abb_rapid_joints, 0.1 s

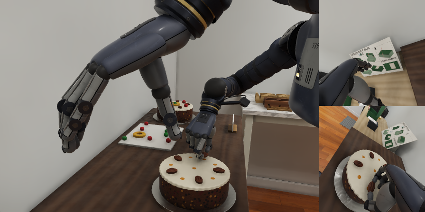R joints 39 46 -67 130 49 -62 8, 357 -57 87, 0 0 -100, 39 92 0, 15, tips 17 26 106, 17 67 108, 6 44 66, -10 41 60, -22 41 54. L joints 66 86 -47 124 70 -85 53, 457 405 330, 0 0 -100, -95 -31 0, 96, tips 15 12 123, 21 -106 124, 4 -106 125, -13 -107 122, -28 -104 102. Torso joints 793. Base. Camera 371 680 440, 16 -95 -26, -98 -17 1
T_ROB_R: MoveAbsJ [39.0,46.2,-66.8,130.0,49.0,-61.7,8.0], vmax, fine, tool0;
T_ROB_R: g_MoveTo 15.2;
T_ROB_R: Set_thumb [17.0,25.6,106.4];
T_ROB_R: Set_index [17.2,67.3,107.9];
T_ROB_R: Set_middle [6.5,44.4,66.4];
T_ROB_R: Set_ring [-10.3,41.3,59.5];
T_ROB_R: Set_little [-21.7,40.6,54.0];
T_ROB_L: MoveAbsJ [66.1,86.4,-46.7,123.5,69.7,-84.7,52.8], vmax, fine, tool0;
T_ROB_L: g_MoveTo 96.0;
T_ROB_L: Set_thumb [15.1,12.0,123.1];
T_ROB_L: Set_index [21.1,-105.7,124.2];
T_ROB_L: Set_middle [4.0,-106.2,125.3];
T_ROB_L: Set_ring [-12.5,-106.9,121.5];
T_ROB_L: Set_little [-28.1,-104.4,102.2];
Set_torso [792.8];
Set_base [0.0,0.0,0.0];

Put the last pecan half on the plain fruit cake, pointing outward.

T_ROB_R: MoveAbsJ [38.1,46.2,-67.3,129.0,48.2,-60.4,7.2], vmax, fine, tool0;
T_ROB_R: g_MoveTo 12.0;
T_ROB_R: Set_thumb [16.9,27.2,105.2];
T_ROB_R: Set_index [17.2,64.8,106.6];
T_ROB_R: Set_middle [6.5,44.5,66.4];
T_ROB_R: Set_ring [-10.5,41.5,59.4];
T_ROB_R: Set_little [-21.3,40.6,53.9];
